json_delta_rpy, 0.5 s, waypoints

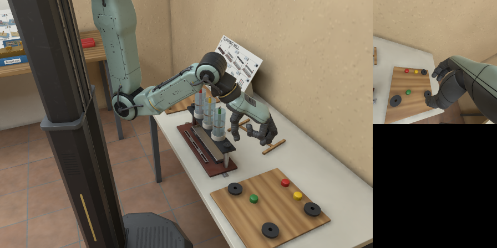R 454 -159 322, 0 0 -100, 97 -22 0, 59, tips 19 17 148, 31 95 150, 8 95 150, -13 48 79. Base. Camera 230 -888 898, 3 82 -58, 100 -5 -2

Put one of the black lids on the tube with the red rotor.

{"arm": {"position": {"x": 0.0, "y": 0.3, "z": -13.4}, "rotation": {"roll": -0.1, "pitch": 0.0, "yaw": 0.0}, "thumb": {"thumb_x": 0.1, "thumb_y": -0.3, "thumb_z": 0.0}, "index": {"index_x": 0.0, "index_y": 0.2, "index_z": 0.0}, "middle": {"middle_x": 0.0, "middle_y": 0.1, "middle_z": 0.0}, "ring": {"ring_x": 0.0, "ring_y": 0.2, "ring_z": 0.0}}, "base": {"forward": 0.4, "left": 0.0, "turn_left": -0.1}}
